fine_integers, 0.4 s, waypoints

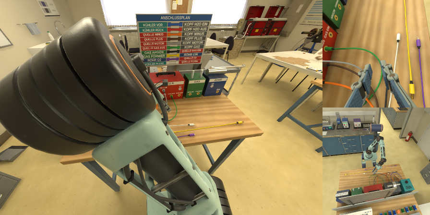R 477 16 123, 18 -53 -83, -95 -30 -1, 24. Base. Head -9 41. Camera 3 123 546, 74 -11 -66, -15 -99 0
47685,1594,12327,21920,-16086,6769,2380,0,0,0,-1508,7200

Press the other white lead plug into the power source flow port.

42041,-11759,9619,17909,-19513,5559,2296,20,4,-4,-1484,7201
